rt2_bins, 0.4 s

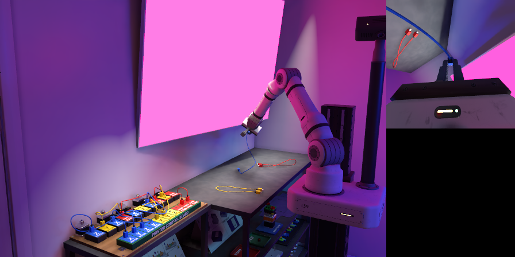R -448 -560 254, -73 -48 -49, 17 -82 54, 11. Base. Camera 1531 300 654, -83 -53 -18, -54 84 0

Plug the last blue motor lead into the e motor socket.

0 118 133 175 81 117 98 255 128 128 128
